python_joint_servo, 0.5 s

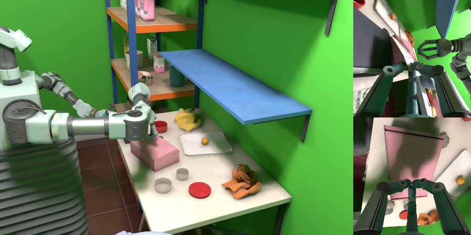R joints 87 21 -87 96 -137 104 -127, 550 -47 125, 22 5 -97, 96 -19 21, 3, tips 0 -11 144, 7 4 143, -8 5 143. L joints 48 67 -88 124 -77 -22 -29, 457 142 121, 63 -77 -10, 13 -2 99, 0, tips 0 9 146, 6 -3 146, -6 -3 146. Torso joints 366. Base. Camera 133 -1230 846, 38 81 -44, 91 -42 1
right.servo_j([1.511, 0.367, -1.522, 1.672, -2.395, 1.810, -2.217])
right.gripper.move(0.003)
right.move_thumb(0.000, -0.011, 0.144)
right.move_index(0.007, 0.004, 0.143)
right.move_middle(-0.008, 0.005, 0.143)
left.servo_j([0.844, 1.166, -1.540, 2.170, -1.345, -0.384, -0.514])
left.gripper.move(0.000)
left.move_thumb(0.000, 0.009, 0.146)
left.move_index(0.006, -0.003, 0.146)
left.move_middle(-0.006, -0.003, 0.146)
torso.move(0.366)
base.move(0.000, 0.000, 0.000)

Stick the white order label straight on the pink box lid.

right.servo_j([1.500, 0.252, -1.462, 1.365, -2.389, 1.886, -2.006])
right.gripper.move(0.015)
right.move_thumb(0.000, -0.016, 0.146)
right.move_index(0.013, 0.008, 0.147)
right.move_middle(-0.013, 0.008, 0.146)
left.servo_j([1.209, 0.874, -1.825, 2.216, -0.329, -0.734, -0.987])
left.move_thumb(0.000, 0.001, 0.142)
left.move_index(-0.003, 0.002, 0.140)
left.move_middle(0.004, 0.002, 0.139)
torso.move(0.367)
